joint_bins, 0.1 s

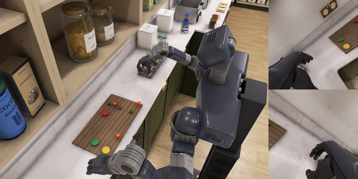R joints 65 65 -64 114 49 -94 37, 476 -282 158, 0 0 -100, 99 -10 0, 35, tips 15 22 125, 24 72 125, 6 71 126, -10 41 66, -22 39 60. L joints 103 71 -39 110 88 -107 -2, 299 457 259, 0 0 -100, -100 0 0, 96, tips 15 12 123, 21 -106 124, 4 -106 125, -13 -107 122, -28 -104 102. Torso joints 626. Base. Camera 37 760 1047, 32 -66 -68, -90 -44 0

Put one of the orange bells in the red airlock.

122 123 119 134 120 129 136 92 128 128 128 128 128 128 128 128 128 128 128 128 128 128 128 128 128 128 128 128 128 128 255 128 128 128 128 128 128 128 128 128 128 128 128 128 128 128 128 128 128 128
